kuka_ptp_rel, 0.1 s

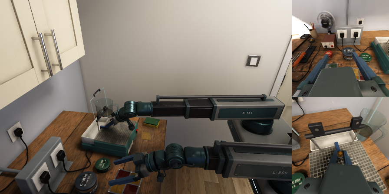R joints -10 102 139 -30 -56 46, 832 -133 122, 63 -31 -71, -44 -90 0, 19. L joints 5 2 15 -1 -25 2, 682 222 192, 90 8 -42, 9 -100 1, 80. Torso joints 664. Camera 496 663 778, 13 -86 -49, -99 -15 0

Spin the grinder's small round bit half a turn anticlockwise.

R: PTP_REL {A1 1.07, A2 -3.0, A3 -3.1, A4 4.06, A5 2.19, A6 -6.46}
R: GRIP(9.8)
